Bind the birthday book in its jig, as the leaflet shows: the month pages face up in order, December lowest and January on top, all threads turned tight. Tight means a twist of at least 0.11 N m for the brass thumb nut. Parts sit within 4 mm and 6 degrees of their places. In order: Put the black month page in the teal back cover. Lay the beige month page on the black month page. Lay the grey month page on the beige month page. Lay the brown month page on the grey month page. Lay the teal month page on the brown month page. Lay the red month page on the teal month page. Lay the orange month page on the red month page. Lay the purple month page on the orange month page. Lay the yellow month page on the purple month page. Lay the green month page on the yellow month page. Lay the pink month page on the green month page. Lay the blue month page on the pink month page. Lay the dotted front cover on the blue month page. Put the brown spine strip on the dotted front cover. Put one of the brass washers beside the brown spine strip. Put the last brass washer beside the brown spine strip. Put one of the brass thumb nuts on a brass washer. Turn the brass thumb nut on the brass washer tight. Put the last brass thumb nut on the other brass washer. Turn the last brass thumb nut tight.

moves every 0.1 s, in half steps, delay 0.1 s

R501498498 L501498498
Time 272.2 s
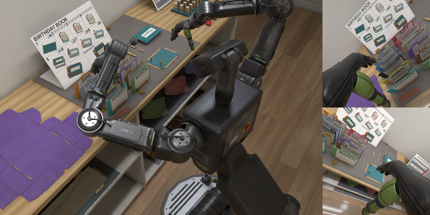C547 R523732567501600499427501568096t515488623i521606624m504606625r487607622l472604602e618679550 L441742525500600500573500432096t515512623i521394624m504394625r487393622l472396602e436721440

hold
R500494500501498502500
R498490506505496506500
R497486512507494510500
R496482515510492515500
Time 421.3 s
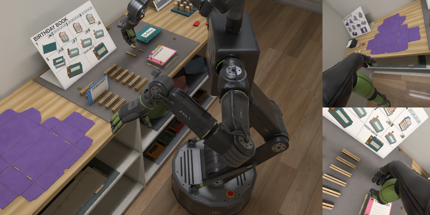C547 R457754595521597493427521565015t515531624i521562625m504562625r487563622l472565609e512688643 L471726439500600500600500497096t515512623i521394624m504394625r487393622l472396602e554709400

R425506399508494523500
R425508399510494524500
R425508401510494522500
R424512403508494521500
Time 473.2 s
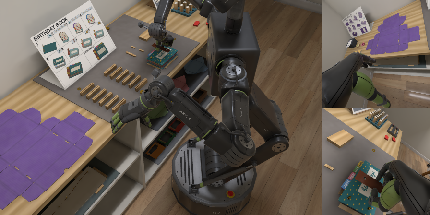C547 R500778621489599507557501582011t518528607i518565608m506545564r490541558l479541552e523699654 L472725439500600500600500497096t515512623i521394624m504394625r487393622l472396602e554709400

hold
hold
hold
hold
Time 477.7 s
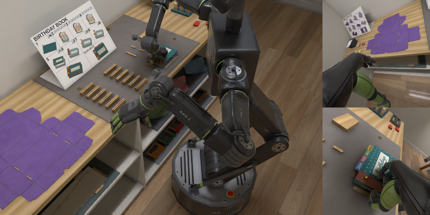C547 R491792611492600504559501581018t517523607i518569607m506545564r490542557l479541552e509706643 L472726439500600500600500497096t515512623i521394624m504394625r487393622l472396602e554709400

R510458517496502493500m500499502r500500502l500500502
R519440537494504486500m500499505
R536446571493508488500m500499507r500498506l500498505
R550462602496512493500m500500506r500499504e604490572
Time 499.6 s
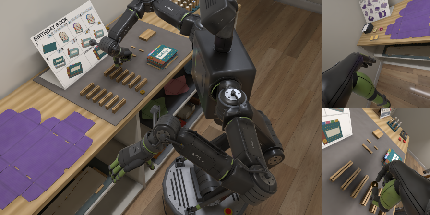C547 R455773586500600500546500589006t517532606i518561608m507544567r490541560l479540554e497699615 L478725399500600500599500511096t515512623i521394624m504394625r487393622l472396602e567708373

B444482476
B450484478
B458487482
B467490486
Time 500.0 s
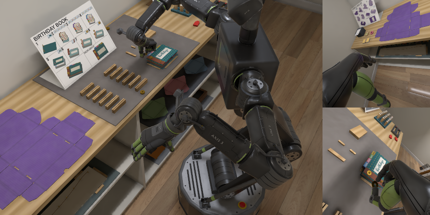C547 R484773604500600500553500585006t517532606i518561608m507544567r490541560l479540554e525700629 L494725415500600500600500504096t515512623i521394624m504394625r487393622l472396602e579708383

B479493491
B491497496
hold
hold
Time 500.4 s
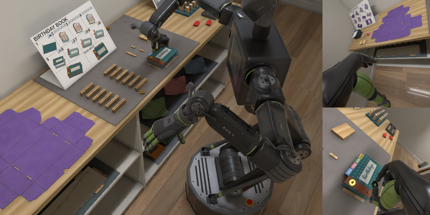C547 R494773609500600500554501584006t517532606i518561608m507544567r490541560l479540554e533700632 L499725420500600500600500502096t515512623i521394624m504394625r487393622l472396602e582708385

hold
hold
hold
hold
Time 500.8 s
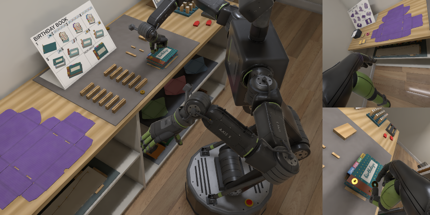C547 R493773608500600500554500584006t517532606i518561608m507544567r490541560l479540554e533699632 L498726420500600500600500502096t515512623i521394624m504394625r487393622l472396602e583708385

hold
hold
hold
R520546489500496500500
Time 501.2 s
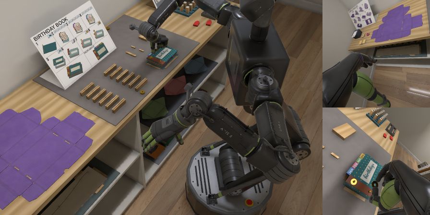C547 R493773608500600500554500584006t517532606i518561608m507544567r490541560l479540554e533699632 L498726420500600500600500502096t515512623i521394624m504394625r487393622l472396602e583708385

R537586481500492500500
R529564486
R512520495
hold
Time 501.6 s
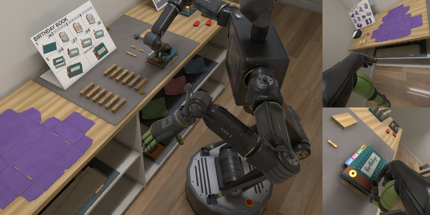C547 R498785606500600500551500586006t517532606i518561608m507544567r490541560l479540554e531705631 L498726420500600500600500502096t515512623i521394624m504394625r487393622l472396602e583708385

hold
R502502501
R501506502
R501508502
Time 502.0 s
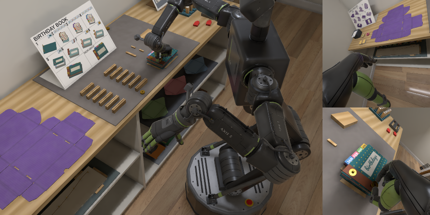C547 R498786606500600500552500586006t517532606i518561608m507544567r490541560l479540554e531705631 L498726420500600500600500502096t515512623i521394624m504394625r487393622l472396602e583708385

R501506502
hold
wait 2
R502500499
hold
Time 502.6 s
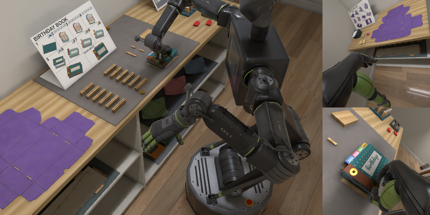C547 R498787606500600500552500586006t517532606i518561608m507544567r490541560l479540554e531706631 L498726420500600500600500502096t515512623i521394624m504394625r487393622l472396602e583708385

R502504501
R502506501
R502508501
R502508501
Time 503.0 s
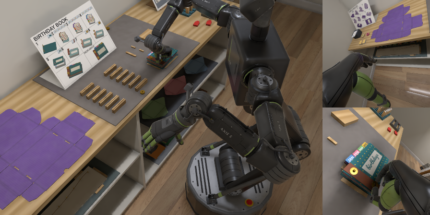C547 R498789605500600500551500586006t517532606i518561608m507544567r490541560l479540554e531706631 L498726420500600500600500502096t515512623i521394624m504394625r487393622l472396602e583708385

R502508501
R502508501
hold
hold
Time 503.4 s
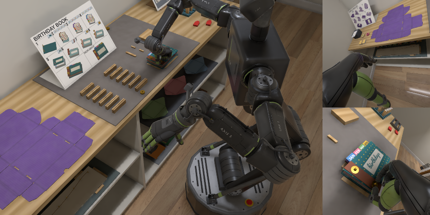C547 R498791606500600500552500586005t517532606i518561608m507544567r490541560l479540554e530707631 L498726420500600500600500502096t515512623i521394624m504394625r487393622l472396602e583708385

hold
Ri500499499
Rt501500500i500499500
Rt500497500i500502500
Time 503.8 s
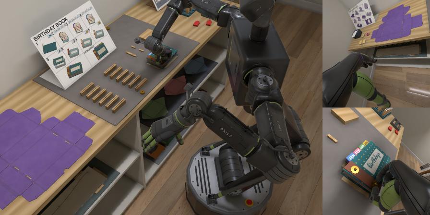C547 R498791606500600500552500586005t517532606i518561608m507544567r490541560l479540554e530707631 L498726420500600500600500502096t515512623i521394624m504394625r487393622l472396602e583708385

Rt500495501i500504500
Rt499489500i499512500m500500502r500500501l500500501
Rt499491500i498513500m500499504r500499503l500499502
Ri498508500m500499505r500498503l500499504
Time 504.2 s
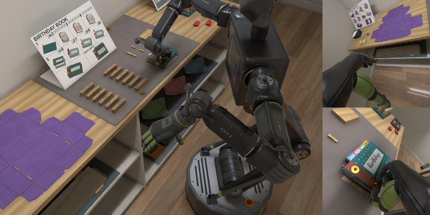C547 R498791605500600500551500586017t517524606i517568608m507544568r490541561l479540555e530707630 L498726420500600500600500502096t515512623i521394624m504394625r487393622l472396602e583708385

Ri499503500m500500504r500498503l501499503
Rm500500503r500500502l500500502
Rr500500502l500500502
R501490502
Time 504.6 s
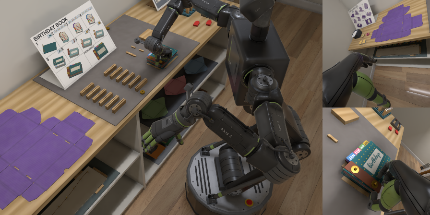C547 R498791605500600500551500586023t516521606i516574608m507544573r490540564l479539558e530707630 L498726420500600500600500502096t515512623i521394624m504394625r487393622l472396602e583708385

R501476502r500500502
R502446501
R502406501
R502408501e519458512
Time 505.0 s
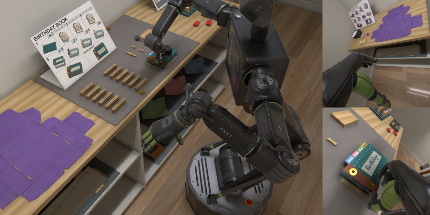C547 R498782606500600500551500586023t516521606i516574608m507543574r490540566l478539560e533702633 L498726420500600500600500502096t515512623i521394624m504394625r487393622l472396602e583708385

R502454501e508472502
R502490501e499492498
hold
hold
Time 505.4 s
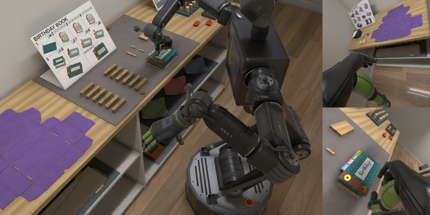C547 R498773605500600500551500586023t516521606i516574608m507543574r490540566l478539560e534699633 L498725420500600500600500502096t515512623i521394624m504394625r487393622l472396602e583708385

hold
hold
R502498501t501498504i500503506m499500505
Rt502490513i501513514m499502521
Rt500479517i504524516m498522542
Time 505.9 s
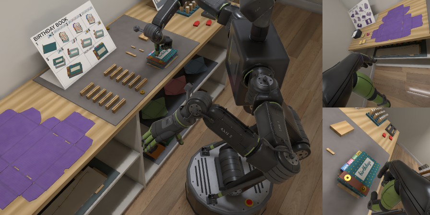C547 R498773606500600500552500586025t517520608i516576611m506543577r490540566l478539560e534699633 L498726420500600500600500502096t515512623i521394624m504394625r487393622l472396602e583708385

Rt498472513i504524511m500555545
Rt499477505i505515504m501554530
Rt499488500i504505500m502542510
Rt499495499i504504499m501519500
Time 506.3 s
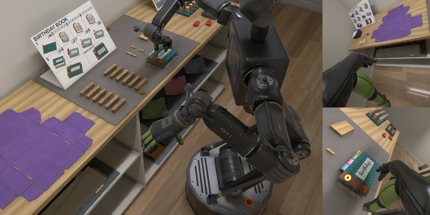C547 R498773605500600500551500586092t516491624i521603625m506594626r490540566l478539560e534699633 L498726420500600500600500502096t515512623i521394624m504394625r487393622l472396602e583708385

hold
Ri501503499
R501498498t500505501i500493501m500494500
R493498481499502502500t500511501i500488501m500488500
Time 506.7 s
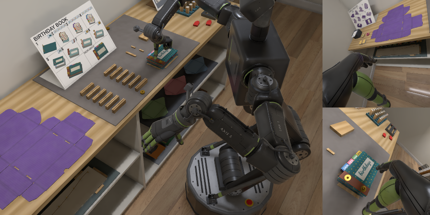C547 R498773605500600500551500586096t515488623i524606624m506606625r490540566l478539560e534699633 L498726420500600500600500502096t515512623i521394624m504394625r487393622l472396602e583708385

R484498462499506502500t500515501i500486501m500488500
R473498442500508500500t500513500i500488500m500488500
R465498427500510500500t500512500i500488500m500488500
R461498420500512500500t500513500i500489500m500488500e443486425
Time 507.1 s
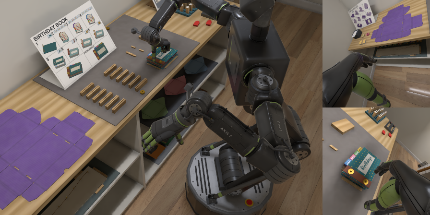C547 R493773596500600500555500583071t515504624i524589626m506591625r490540566l478539560e525700623 L498725420500600500600500502096t515512623i521394624m504394625r487393622l472396602e583708385

R463500419500512500500t500514500i500488500m500488500e446486420
R463500420500512500500t500507500i500493500e453502424
R464506423498512499500t500503500i500498500m500498500r500500499l501500499e459512426
R464510423498512501500t500501500i500496500m500496500r500501500l501500500
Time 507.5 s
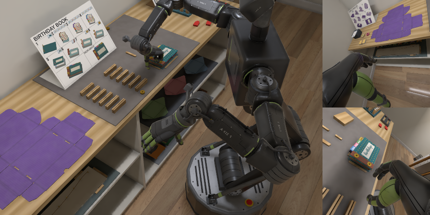C547 R485774578501600501563499578045t515517624i524577626m506578625r490540566l478539560e514699606 L498726419500600500600500502096t515512623i521394624m504394625r487393622l472396602e583708385

R464514423499512502500t500503500m500496500
R465522425499512502500t500499500i500499500m500499500
R468530432498510499500t500505499i500497499m500498499r500500499l500500499
R477536452498506499500t500502500i500499500m500499500r500499500l499500500
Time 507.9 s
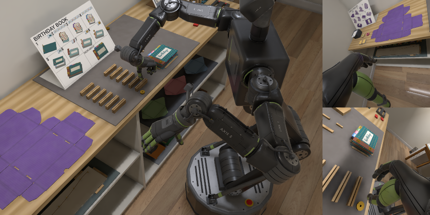C547 R477778561500600500570500571042t515518624i524574626m506575625r490541566l479539560e508706588 L498726420500600500600500502096t515512623i521394624m504394625r487393622l472396602e583708385

R487536471499504502500t500504500i500497500m500497500r500500499l500500499
R496524491t500506500i500497500m500496500r500500497l500500497
Rt499500500i500501500m500499500r500500501l501500500
Rt500498500m500501500r500500501
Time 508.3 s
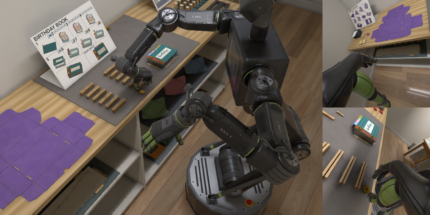C547 R474784555500600500572500570033t515523624i524571625m506572625r490540564l479539558e507710583 L498726420500600500600500502096t515512623i521394624m504394625r487393622l472396602e583708385

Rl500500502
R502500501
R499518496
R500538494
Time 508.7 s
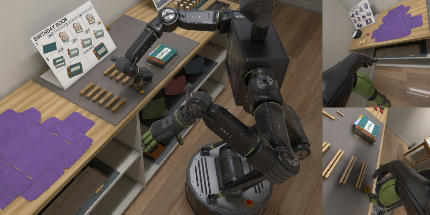C547 R474785555500600500572500570038t515520624i524573625m506574625r490540566l479539560e507711582 L498726420500600500600500502096t515512623i521394624m504394625r487393622l472396602e583708385

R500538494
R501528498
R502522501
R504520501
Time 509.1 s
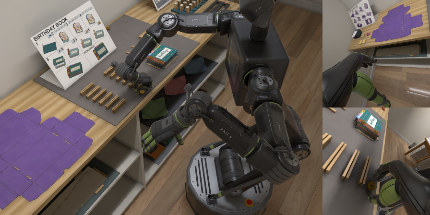C547 R473793553500600500572500570039t515520624i524573625m506574625r490540566l479539560e507716580 L498726420500600500600500502096t515512623i521394624m504394625r487393622l472396602e583708385

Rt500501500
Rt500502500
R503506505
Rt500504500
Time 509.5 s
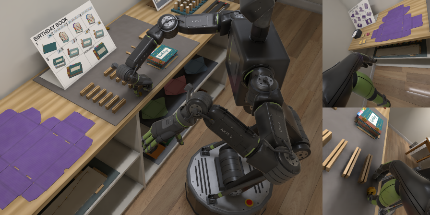C547 R473794553499600500572501570041t515518624i524573625m506574625r490540566l479539560e507716579 L498726419500600500600500502096t515512623i521394624m504394625r487393622l472396602e583708385

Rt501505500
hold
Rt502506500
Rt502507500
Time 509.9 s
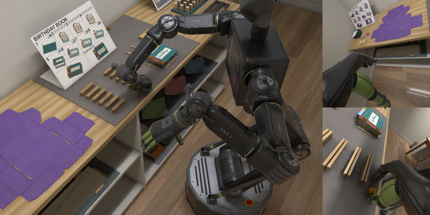C547 R473794553499600499572501570041t514517624i524573625m506574625r490540566l479539560e507716579 L498726420500600500600500502096t515512623i521394624m504394625r487393622l472396602e583708385

R505484506
R503456505
R501452502t500499500
R504476501t499497500
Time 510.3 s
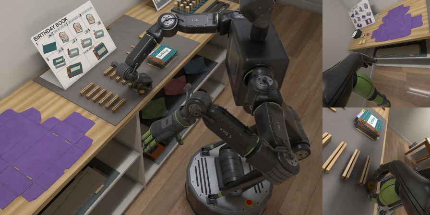C547 R473789554500600500572500570035t516524624i524573625m506574625r490540566l479539560e507712581 L498726420500600500600500502096t515512623i521394624m504394625r487393622l472396602e583708385

hold
hold
R493510488t500499500
R487520473
